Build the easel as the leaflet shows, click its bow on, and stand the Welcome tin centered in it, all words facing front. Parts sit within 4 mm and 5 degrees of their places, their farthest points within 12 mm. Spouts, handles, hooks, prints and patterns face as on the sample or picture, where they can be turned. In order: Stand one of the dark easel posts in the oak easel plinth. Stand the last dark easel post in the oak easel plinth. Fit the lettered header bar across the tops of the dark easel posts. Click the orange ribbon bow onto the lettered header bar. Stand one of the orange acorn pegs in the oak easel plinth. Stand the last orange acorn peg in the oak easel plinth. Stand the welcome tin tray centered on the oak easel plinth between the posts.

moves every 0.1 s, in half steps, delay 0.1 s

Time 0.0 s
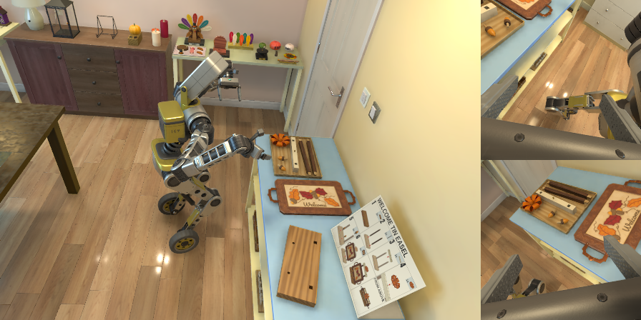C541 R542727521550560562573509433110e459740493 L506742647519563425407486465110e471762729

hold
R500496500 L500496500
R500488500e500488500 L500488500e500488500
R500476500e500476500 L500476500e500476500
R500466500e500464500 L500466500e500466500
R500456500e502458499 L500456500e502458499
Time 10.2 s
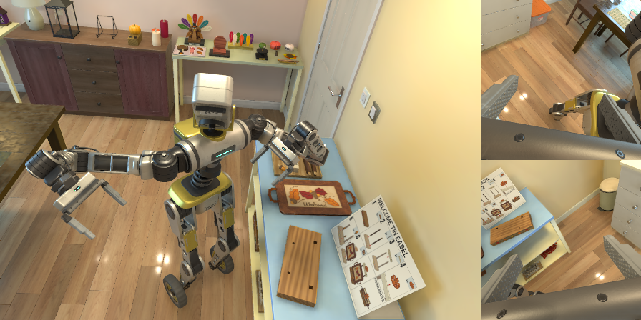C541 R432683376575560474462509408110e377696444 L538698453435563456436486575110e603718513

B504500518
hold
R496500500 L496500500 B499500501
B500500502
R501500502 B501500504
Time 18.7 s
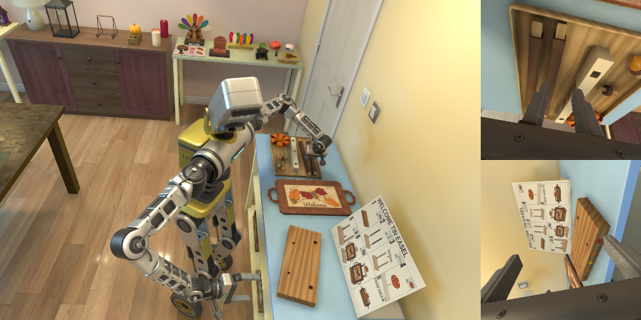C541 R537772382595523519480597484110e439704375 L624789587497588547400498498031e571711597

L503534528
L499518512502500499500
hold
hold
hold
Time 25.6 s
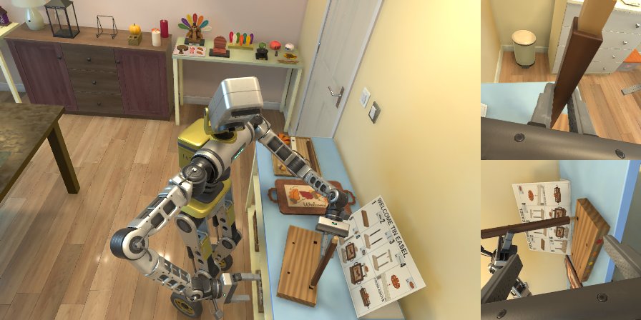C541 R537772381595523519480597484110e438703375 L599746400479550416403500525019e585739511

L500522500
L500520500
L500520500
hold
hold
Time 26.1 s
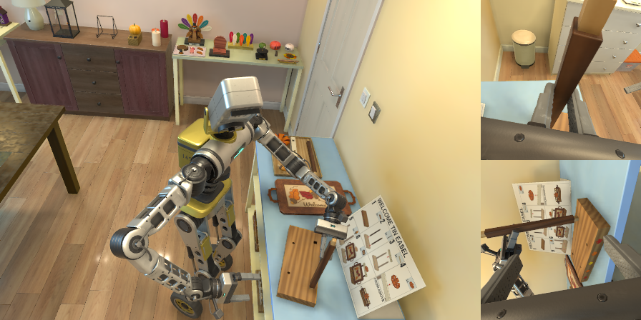C541 R537771382595523519480597484110e439703375 L599748400479550416403500525019e585740511

L502528499
L502538499
L500544500
L499546498502500499500
L501538497
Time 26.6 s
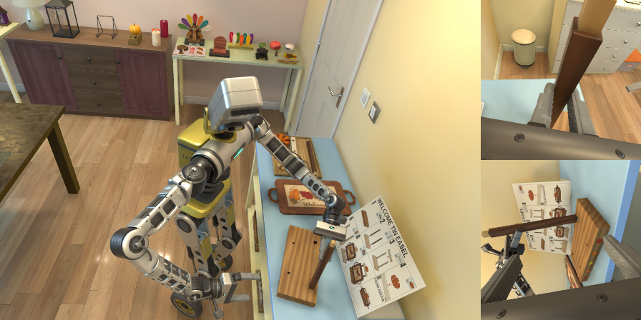C541 R537771382595523519480597484110e439703375 L599752400479549416403500525019e584742511

hold
hold
L500520500
L500512500
L500504500
L500496500
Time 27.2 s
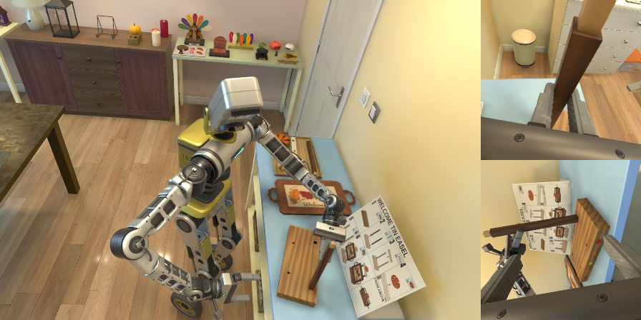C541 R537772382595523519480597484110e438704375 L599752400479549416403500525019e584742511

L500494500
hold
hold
L501498502
L500502500500500500512
hold
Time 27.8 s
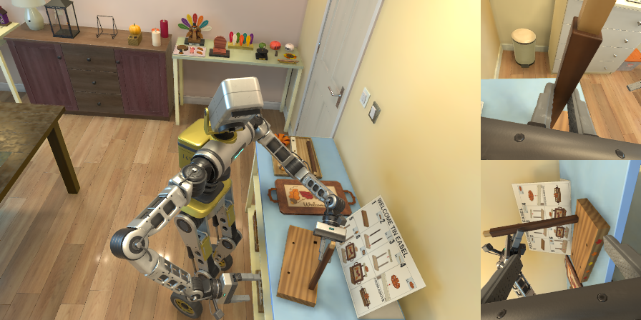C541 R537771381595523519480597484110e438703375 L599752400479549416403500525031e584741511

hold
hold
L502502504
L505498518
L509494538
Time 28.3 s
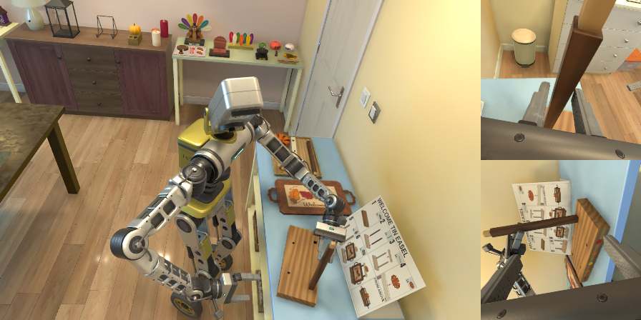C541 R537772381595523519480597484110e438703375 L599752401479550416403500525031e584742513

L516494564504500500500
L520498585509500500500e514510565
L520510598515500499500e513508572
L519522605521500498500
L520526607525498500500
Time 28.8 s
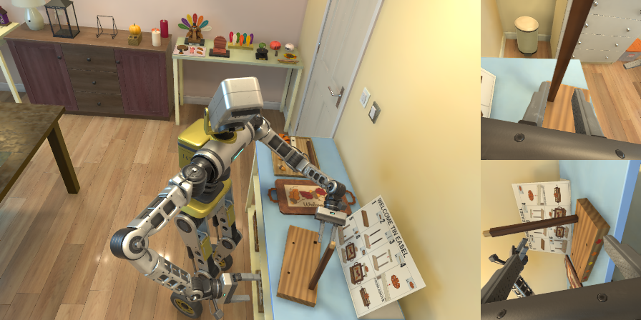C541 R537772382595523519480597484110e438704375 L604753422480557420403499524031e587744526

L520526607525498500500
L519528610526500498500
L519528610527500499500
L519526610527498499500
L521526609526498498500
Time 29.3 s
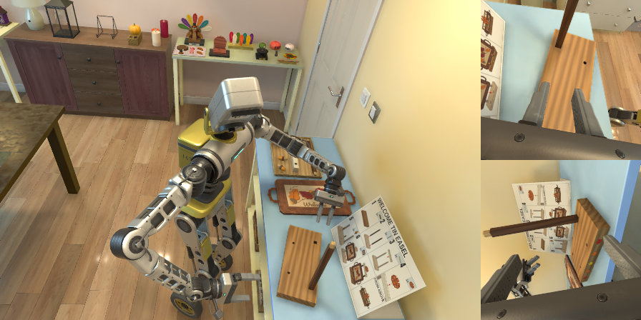C541 R537772382595523519480597484110e438704375 L610761454482576438402494521031e590739551

L521526609526500498500
L519526610526498498500
L519526610524498499500
L520526611524498499500e484480556
L521524609526498498500
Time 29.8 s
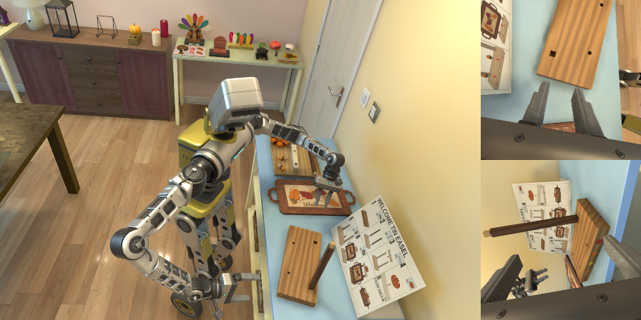C541 R537771382595523519480597484110e438703375 L615768485485589456402492517031e587733569

L521524609526498498500
L520524611525498496500
L520524611525498496500
L519524610525496496500
L521524609525496496500
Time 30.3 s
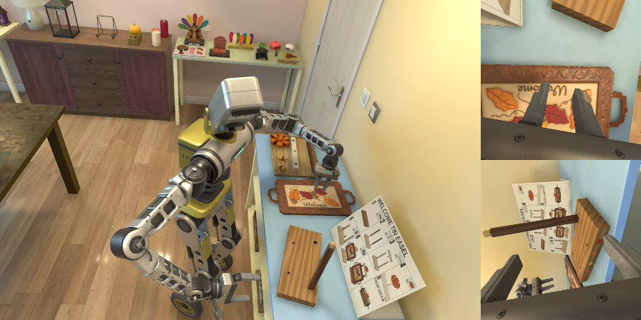C541 R537772382595523519480597484110e439703375 L621774515489597478401491513031e581725583

L522522610527498495500
L520522611527498495500
L519522610525496496500
L521522609525496496500
L522522610524498494500
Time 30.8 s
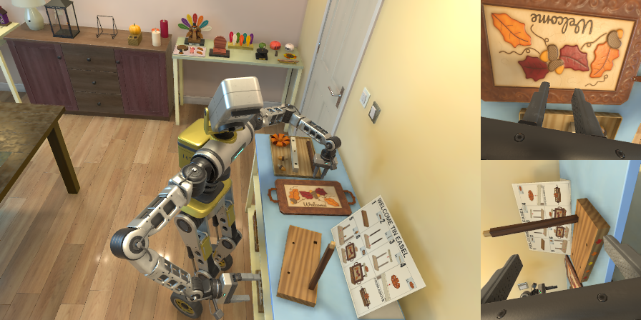C541 R537772382595523519480597484110e439703375 L626780545493600501401493508031e576718591

L520522611524498494500
L520520611524496494500
L521520609526496493500
L521520609526496493500
L519520610524498494500
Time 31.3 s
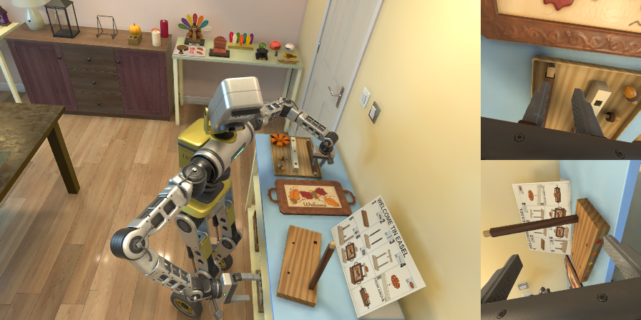C541 R537772381595523519480597484110e439703375 L632786575498597524400497504031e572713596

L517526602522498495500
L515532589518498495500
L511534560512498496500
L503532532
L501518511502500499500
